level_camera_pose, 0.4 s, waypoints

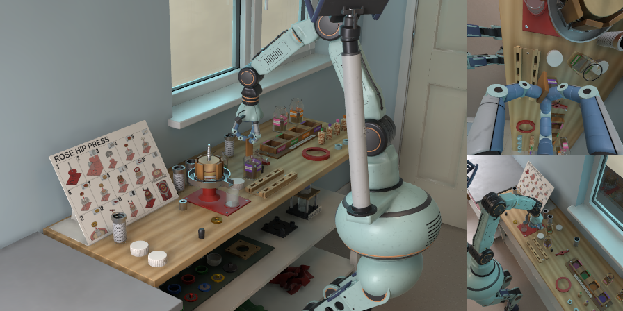R 61 854 2150, -2 100 6, -53 -6 84, 6, tips 0 -14 132, 7 6 132, -7 6 131. Base. Camera 1041, 0 39 92, 100 -1 0
R515714787498600506447494584006t500500500i500500500m500500500 B500500500

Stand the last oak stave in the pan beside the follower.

R496703768499600508468492595000t500505497i499494497m501495498
